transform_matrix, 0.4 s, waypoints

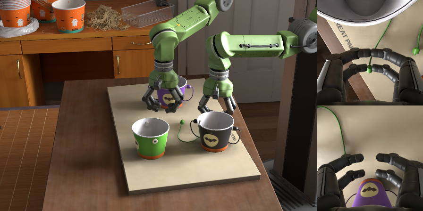R 609 36 60, 4 4 -100, 74 -68 0, 22, tips 18 -19 131, 18 19 131, -18 19 130, -18 -19 130. L 474 147 43, 5 3 -100, 74 -67 1, 0, tips 19 7 128, 18 -5 128, -18 -12 130, -18 11 130. Base. Camera 1351 1366 924, -42 -77 -49, -87 49 -1
right matrix: 0.676 0.736 0.040 0.609 0.735 -0.677 0.038 0.036 0.055 0.004 -0.998 0.060; gripper: 0.022; thumb: 0.018 -0.019 0.131; index: 0.018 0.019 0.131; middle: -0.018 0.019 0.130; ring: -0.018 -0.019 0.130
left matrix: 0.670 0.741 0.046 0.474 0.741 -0.671 0.033 0.147 0.055 0.012 -0.998 0.043; gripper: 0.000; thumb: 0.019 0.007 0.128; index: 0.018 -0.005 0.128; middle: -0.018 -0.012 0.130; ring: -0.018 0.011 0.130
base: 0.000 0.000 0.000

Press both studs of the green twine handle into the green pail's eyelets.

right matrix: 0.679 0.733 0.039 0.580 0.732 -0.680 0.038 0.091 0.055 0.003 -0.999 0.045; index: 0.018 0.019 0.130
left matrix: 0.671 0.741 0.039 0.431 0.740 -0.672 0.040 0.182 0.056 0.002 -0.998 0.049; gripper: 0.004; thumb: 0.019 0.009 0.130; index: 0.018 -0.011 0.131; middle: -0.018 -0.008 0.131; ring: -0.018 0.009 0.131
